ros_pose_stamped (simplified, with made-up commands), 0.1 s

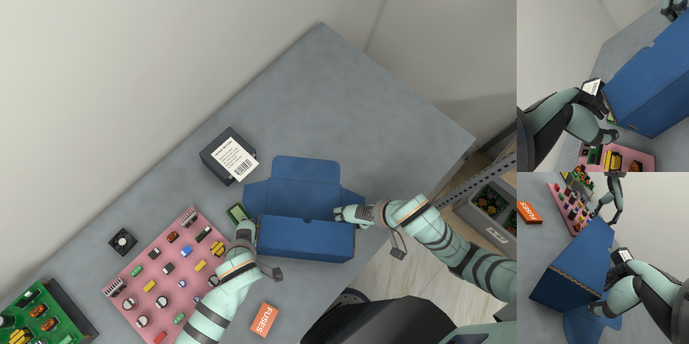R 374 -112 136, 0 -1 -100, 82 57 0, 30, tips 13 18 104, 18 61 106, 3 61 105. L 484 108 140, 0 -1 -100, -82 57 -1, 30, tips 13 -18 105, 18 -60 105, 4 -60 105. Base. Camera 329 185 1096, 28 -19 -94, -58 -81 0
right_pose: {position: {x: 0.3739, y: -0.1120, z: 0.1360}, orientation: {x: 0.463, y: 0.886, z: -0.002, w: 0.003}}
right_gripper: {position: 0.0304}
right_thumb: {thumb_x: 0.0130, thumb_y: 0.0180, thumb_z: 0.1044}
right_index: {index_x: 0.0175, index_y: 0.0614, index_z: 0.1057}
right_middle: {middle_x: 0.0029, middle_y: 0.0606, middle_z: 0.1052}
left_pose: {position: {x: 0.4842, y: 0.1083, z: 0.1398}, orientation: {x: 0.461, y: -0.887, z: 0.006, w: 0.002}}
left_gripper: {position: 0.0295}
left_thumb: {thumb_x: 0.0127, thumb_y: -0.0182, thumb_z: 0.1045}
left_index: {index_x: 0.0178, index_y: -0.0605, index_z: 0.1048}
left_middle: {middle_x: 0.0038, middle_y: -0.0603, middle_z: 0.1054}
base: {forward: 0.0000, left: 0.0000, turn_left: 0.000}

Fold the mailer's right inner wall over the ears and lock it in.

right_pose: {position: {x: 0.3738, y: -0.1125, z: 0.1360}, orientation: {x: 0.463, y: 0.886, z: -0.001, w: 0.003}}
right_gripper: {position: 0.0293}
right_thumb: {thumb_x: 0.0128, thumb_y: 0.0191, thumb_z: 0.1041}
right_index: {index_x: 0.0185, index_y: 0.0604, index_z: 0.1047}
left_pose: {position: {x: 0.4841, y: 0.1078, z: 0.1399}, orientation: {x: 0.461, y: -0.887, z: 0.005, w: 0.002}}
left_gripper: {position: 0.0297}
left_thumb: {thumb_x: 0.0130, thumb_y: -0.0187, thumb_z: 0.1045}
left_index: {index_x: 0.0177, index_y: -0.0602, index_z: 0.1048}
left_middle: {middle_x: 0.0038, middle_y: -0.0602, middle_z: 0.1055}
base: {forward: 0.0008, left: 0.0028, turn_left: -0.003}
